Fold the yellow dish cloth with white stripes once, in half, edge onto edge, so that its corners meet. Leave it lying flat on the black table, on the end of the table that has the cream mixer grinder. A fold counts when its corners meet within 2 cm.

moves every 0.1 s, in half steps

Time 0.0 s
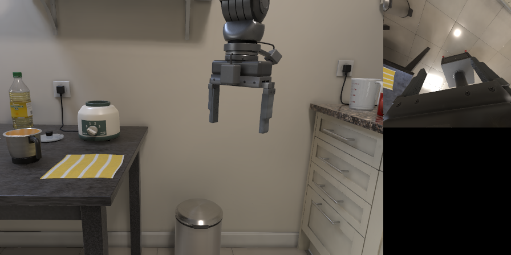C513 R524533381500600500573500432110e468431310

R500500500500500500460
R492500503500502500460
R483502509500502500460
R465504519500506500500
R445508531500510500500
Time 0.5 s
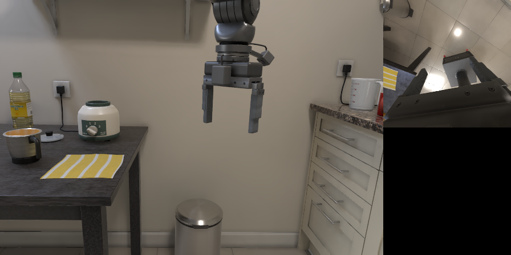C513 R519533384500600500570500429101e467431310

R424512542500514500460
R411514549500516500460
R406518552500518500460
R404520552500518500460
R404522552500518500460
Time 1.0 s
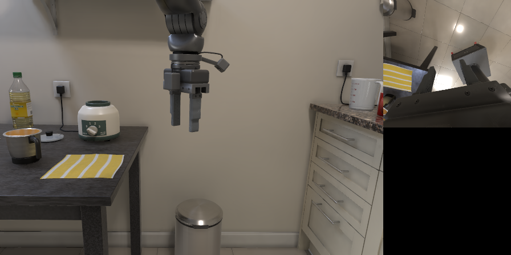C513 R494538397500600500558500419056e460431316

R406522552500518500500
R406526552500516500500
R406528552502516502500
R406530552502518502500
R408532552500518500500
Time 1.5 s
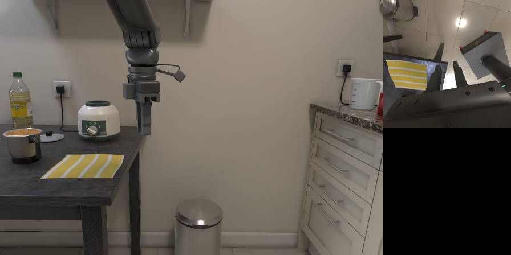C513 R469546411500600500544500410030e453434325

R407536550500518500500
R409538549500518500500
R411540549500518500500
R411544549502516502500
R413548549502516502500
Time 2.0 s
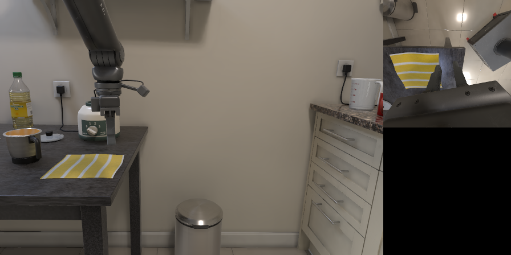C513 R444557424500600500529500404030e444442338

R413550549500518500500
R413552547500518500500
R417554546502518500500
R424552542502516500500
R432548537500514500500
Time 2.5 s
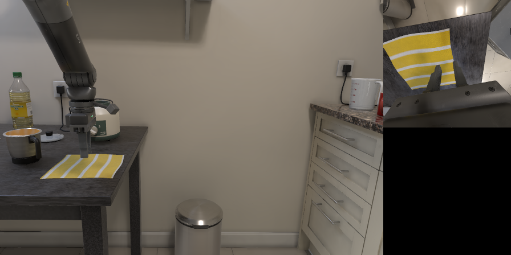C513 R424570435500600500514500401030e432454352

R448536528500510500500
R467524518500508502500
R483512509
R494504503
R498500500502500500500
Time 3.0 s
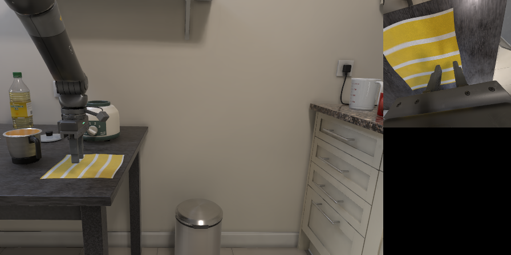C513 R416576439500600499508499400030e427461357

hold
hold
R506512501
R511536502
R511544502
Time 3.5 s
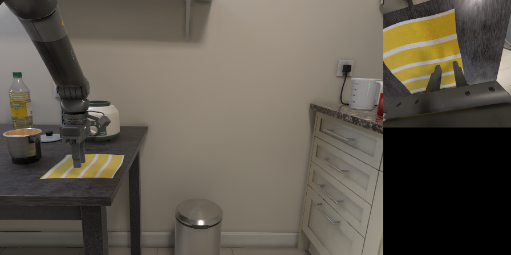C513 R417579439500600500508500400030e427462358

R506534501
R502524500
R500518500
R500514500
R500508500
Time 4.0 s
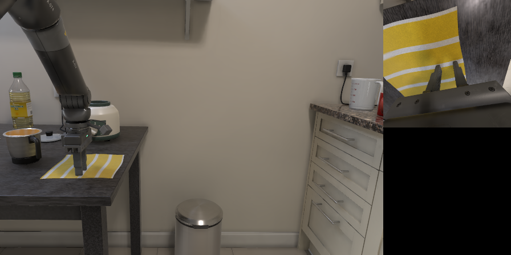C513 R417586439500600500508500400030e427466361

R500506500500500500497
R500506500500500500509
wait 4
R500506498
hold
hold
R501506494
R500506488
R501506482
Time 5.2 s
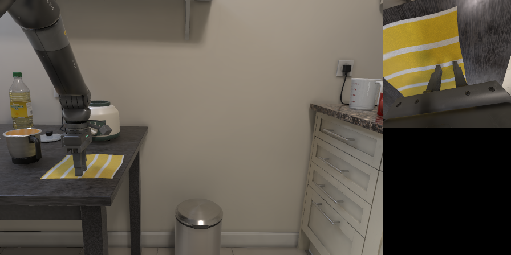C513 R418586439500600500508500400029e427465360

R502506477
R502506479
R503504483
R502496489
R502486498
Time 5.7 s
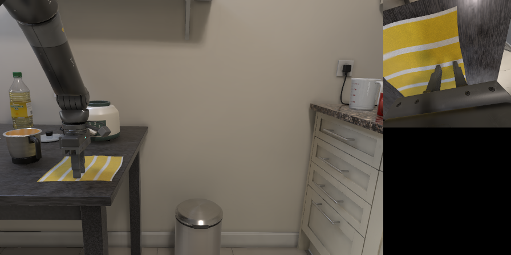C513 R418585434500600500508500400029e428462358

R499480506
R499476514
R497470537
R497466560
R495470580
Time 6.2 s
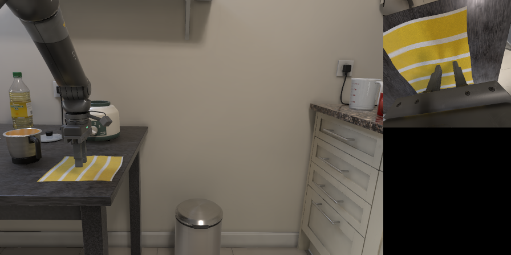C513 R418579440500600500508500400029e428464359

R493478595
R492488601
R492496601
R493506593
R494512578
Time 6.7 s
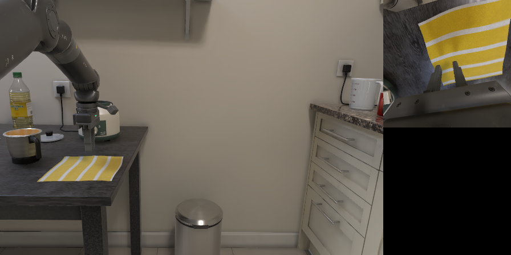C513 R415576468500600499508499400029e427488373

R496514556
R496510533
R499504514
hold
R500500502
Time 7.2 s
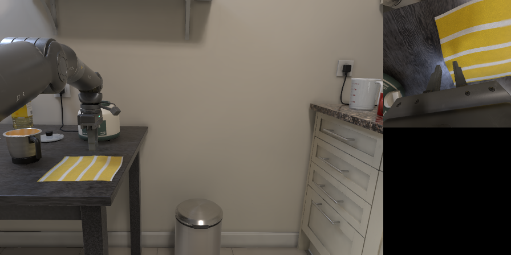C513 R415578476500600500508500400029e426505377

hold
hold
R500512500
R500524500
R500530500
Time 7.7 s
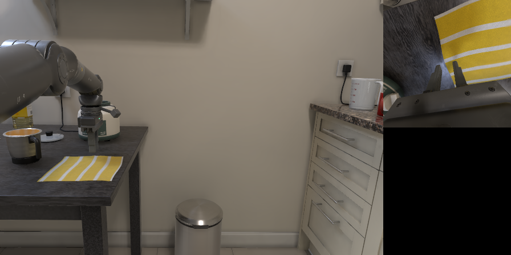C513 R415581476500600500508500400029e426506378

R500524500
R500520500
R500516500
R500512500
R500506500
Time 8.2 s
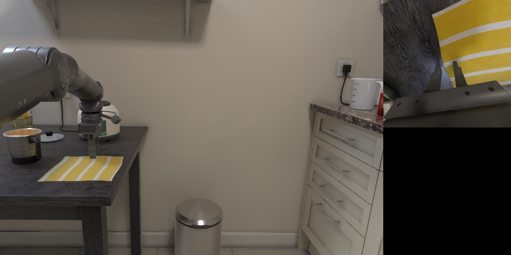C513 R415586476500600500508500400029e426509378

hold
R500506500
hold
hold
R500506500500500500496
hold
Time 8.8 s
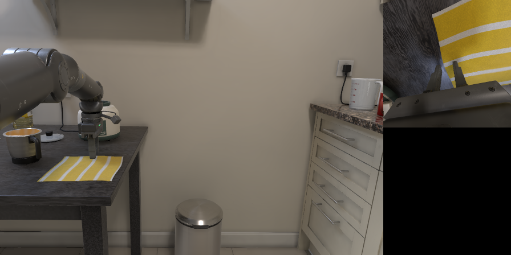C513 R415586476500600500508500400029e426509378

hold
hold
hold
R500506500502500500496
hold
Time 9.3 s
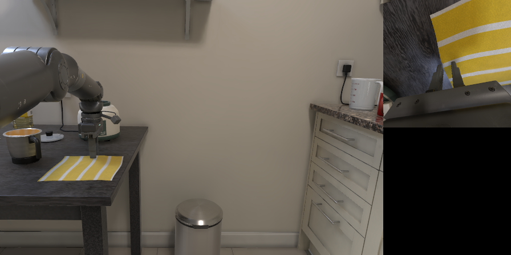C513 R415586476500600500508500400021e426509378

R500506502500500500496
hold
R500506500500500500496
hold
R500506500502500500496
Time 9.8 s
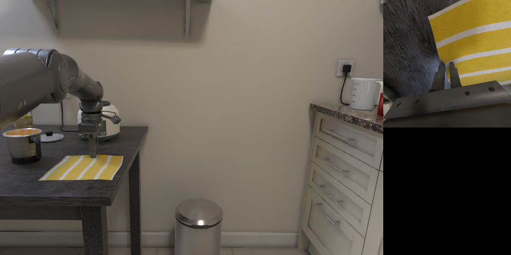C513 R415586476500600499508499400010e426509378

hold
R500506502500500500497
hold
R500506500500500500497
hold
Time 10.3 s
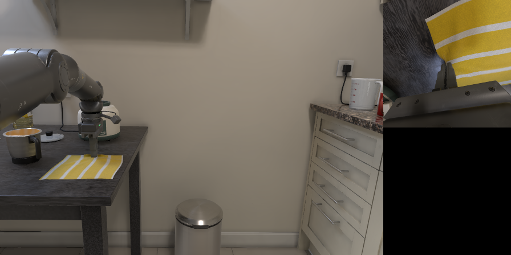C513 R415586476500600500508500400002e426509378

hold
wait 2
R500498500508500501506
R500492500516500501500
R499488496527500501500
R501486494535500502500
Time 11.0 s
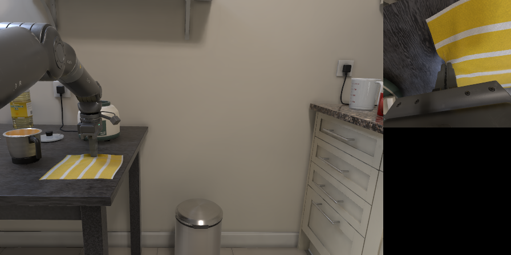C513 R415585476499599511508511401002e426495375

R501482492537500503500
R502486489537500503500
R501488486537500503500
R501490484537500503500
R501490482537500503500
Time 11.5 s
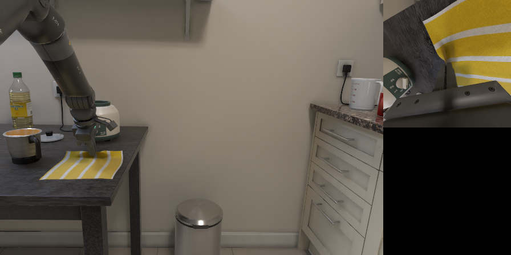C513 R415581473496590544507544411003e426472365

R502492477537500501500
R503492473537500501500
R502494469533500502500
R502494465523500502500
R503496459514500501500
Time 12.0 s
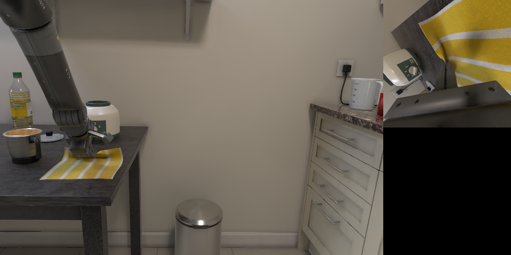C513 R416580466494574567506567426002e425462358

R503500453
R504500446
R504500444
R504500444
R504502442e494478479
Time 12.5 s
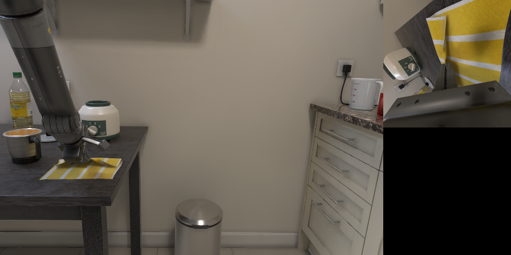C513 R417580452494571571506571430002e425456352

R504502442e494478479
R504504442e496480480
R504504446e499484482
R503506451e497486486
R503504459e498490488
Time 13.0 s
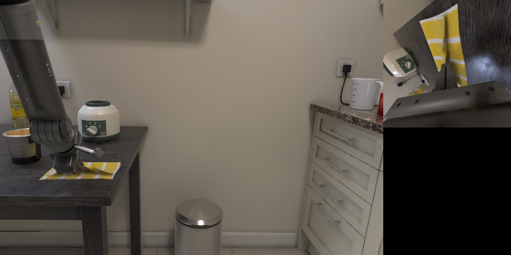C513 R418581436494571570506571429002e424451347

R502504469
R502504479
hold
hold
R500498500
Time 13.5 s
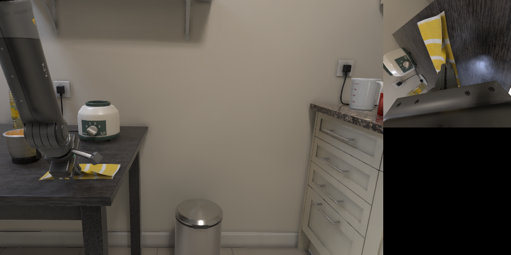C513 R419581431494571570506571429002e424449346

hold
hold
hold
R500500500500500500516
hold
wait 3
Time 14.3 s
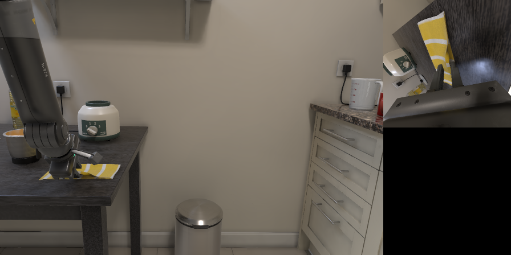C513 R419581431494571570506570429019e424449346

hold
R499498496
R499494486
R502488475498500500500
R504480467494500499500
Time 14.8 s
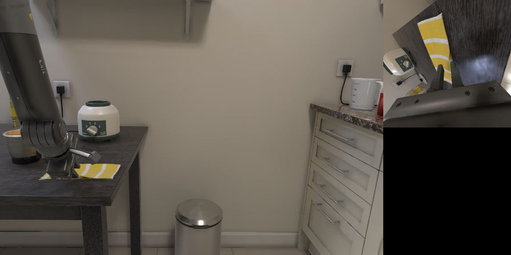C513 R419580427494572569506570429018e424448344

R504466465487500498522
R502450467479500498500
R503436473473500499540
R502424477469500498540
R501422482467500498540
